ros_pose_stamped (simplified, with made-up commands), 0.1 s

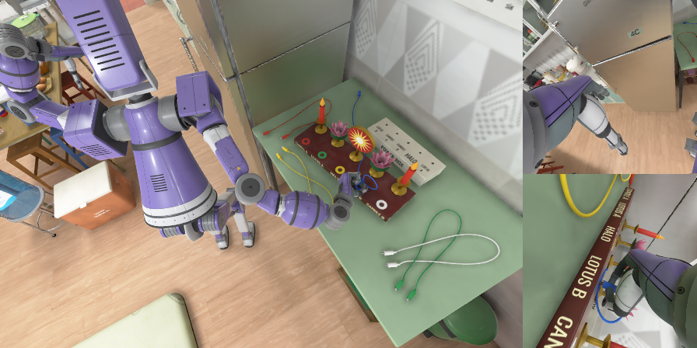R -132 -706 58, 26 -90 -33, 96 28 2, 1, tips 18 34 106, 19 56 108, 7 45 63, -10 42 56. L 267 217 429, 0 0 -100, -82 57 0, 96, tips 15 12 123, 21 -106 124, 4 -106 125, -13 -107 122. Base. Camera -556 -434 924, 51 11 -85, -8 -98 -17
right_pose: {position: {x: -0.1322, y: -0.7063, z: 0.0583}, orientation: {x: 0.495, y: 0.649, z: -0.342, w: 0.465}}
right_gripper: {position: 0.0013}
right_thumb: {thumb_x: 0.0180, thumb_y: 0.0338, thumb_z: 0.1061}
right_index: {index_x: 0.0186, index_y: 0.0556, index_z: 0.1082}
right_middle: {middle_x: 0.0065, middle_y: 0.0446, middle_z: 0.0626}
right_ring: {ring_x: -0.0101, ring_y: 0.0424, ring_z: 0.0560}
left_pose: {position: {x: 0.2673, y: 0.2174, z: 0.4292}, orientation: {x: -0.463, y: 0.886, z: -0.002, w: 0.000}}
left_gripper: {position: 0.0960}
left_thumb: {thumb_x: 0.0151, thumb_y: 0.0121, thumb_z: 0.1231}
left_index: {index_x: 0.0211, index_y: -0.1057, index_z: 0.1242}
left_middle: {middle_x: 0.0040, middle_y: -0.1062, middle_z: 0.1253}
left_ring: {ring_x: -0.0125, ring_y: -0.1069, ring_z: 0.1215}
base: {forward: 0.0000, left: 0.0000, turn_left: 0.000}

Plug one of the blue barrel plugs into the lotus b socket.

right_pose: {position: {x: -0.1322, y: -0.7063, z: 0.0553}, orientation: {x: 0.496, y: 0.649, z: -0.342, w: 0.464}}
right_gripper: {position: 0.0000}
right_thumb: {thumb_x: 0.0189, thumb_y: 0.0467, thumb_z: 0.0985}
right_index: {index_x: 0.0217, index_y: 0.0404, index_z: 0.0982}
right_middle: {middle_x: 0.0066, middle_y: 0.0447, middle_z: 0.0626}
right_ring: {ring_x: -0.0101, ring_y: 0.0425, ring_z: 0.0559}
left_pose: {position: {x: 0.2673, y: 0.2173, z: 0.4292}, orientation: {x: -0.463, y: 0.886, z: -0.002, w: 0.000}}
